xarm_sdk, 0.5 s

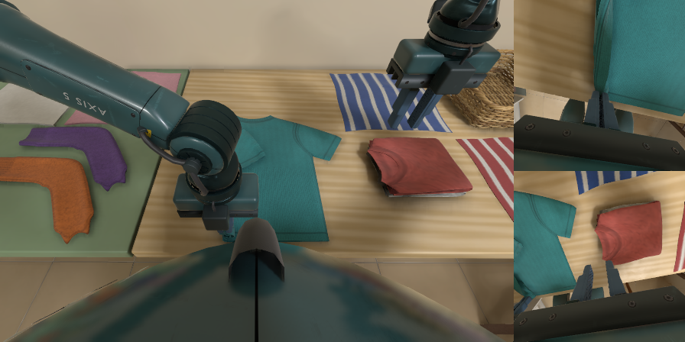R 421 -248 160, -1 0 -100, 0 -100 0, 23. L 288 55 39, 1 2 -100, 1 -100 -2, 3. Base. Head 0 52. Camera 104 0 424, 62 0 -79, 0 -100 0
right.set_servo_cartesian([421.0, -248.3, 159.8, 179.9, 0.3, 0.2])
right.set_gripper_position(180)
left.set_servo_cartesian([287.9, 55.1, 38.6, -179.1, -0.3, 0.6])
left.set_gripper_position(26)
base.move(0.0, 0.0, 0.0)
head.move(-0.1, 51.9)

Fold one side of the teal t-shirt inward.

right.set_servo_cartesian([421.2, -248.2, 159.4, 179.9, 0.3, 0.2])
left.set_servo_cartesian([288.1, 44.5, 23.8, -179.2, -0.3, 0.6])
left.set_gripper_position(35)
base.move(-0.2, -0.2, 0.0)
head.move(0.0, 51.9)
